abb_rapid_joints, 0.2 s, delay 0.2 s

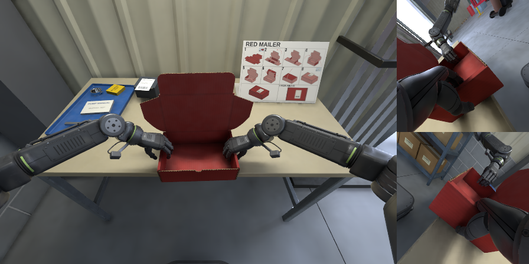R joints 64 49 -81 92 110 -54 -64, 485 -130 803, 0 10 -99, -3 99 10, 4, tips 13 32 103, 17 49 105, 4 50 105, -10 50 102, -23 59 92. L joints 58 54 -71 102 105 -53 -53, 472 132 839, 3 -15 -99, -8 99 -15, 34, tips 12 -14 104, 18 -61 105, 3 -60 105, -10 -59 102, -24 -61 92. Torso joints 667. Base. Head 0 47. Camera 134 0 1336, 68 0 -73, 0 -100 0
T_ROB_R: MoveAbsJ [63.7,48.6,-81.2,92.4,110.2,-54.2,-63.5], vmax, fine, tool0;
T_ROB_R: g_MoveTo 4.4;
T_ROB_R: Set_thumb [13.2,32.1,103.5];
T_ROB_R: Set_index [17.0,48.7,104.9];
T_ROB_R: Set_middle [3.7,49.5,104.7];
T_ROB_R: Set_ring [-10.2,50.2,101.8];
T_ROB_R: Set_little [-22.6,59.2,91.6];
T_ROB_L: MoveAbsJ [58.2,54.2,-71.2,102.3,104.5,-53.1,-52.7], vmax, fine, tool0;
T_ROB_L: g_MoveTo 34.3;
T_ROB_L: Set_thumb [12.2,-13.5,104.5];
T_ROB_L: Set_index [18.2,-61.1,105.5];
T_ROB_L: Set_middle [3.1,-59.8,104.9];
T_ROB_L: Set_ring [-10.0,-59.3,102.2];
T_ROB_L: Set_little [-23.7,-60.6,92.1];
Set_torso [666.6];
Set_base [0.0,0.0,0.0];
Set_head [0.1,47.1];

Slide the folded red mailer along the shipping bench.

T_ROB_R: MoveAbsJ [63.9,47.5,-80.9,90.3,110.7,-54.9,-64.4], vmax, fine, tool0;
T_ROB_R: g_MoveTo 0.0;
T_ROB_R: Set_thumb [15.2,50.7,95.5];
T_ROB_R: Set_index [16.7,38.6,100.8];
T_ROB_R: Set_middle [3.2,44.9,102.5];
T_ROB_R: Set_ring [-10.7,48.0,101.0];
T_ROB_R: Set_little [-22.4,59.2,91.6];
T_ROB_L: MoveAbsJ [61.5,63.6,-68.9,114.5,96.5,-47.4,-28.8], vmax, fine, tool0;
T_ROB_L: g_MoveTo 41.0;
T_ROB_L: Set_thumb [12.2,-12.3,104.5];
T_ROB_L: Set_index [18.2,-65.8,105.4];
T_ROB_L: Set_middle [3.1,-65.2,104.9];
T_ROB_L: Set_ring [-10.0,-65.8,101.7];
T_ROB_L: Set_little [-22.7,-67.6,92.1];
Set_base [0.0,-0.1,0.0];
Set_head [0.0,47.1];
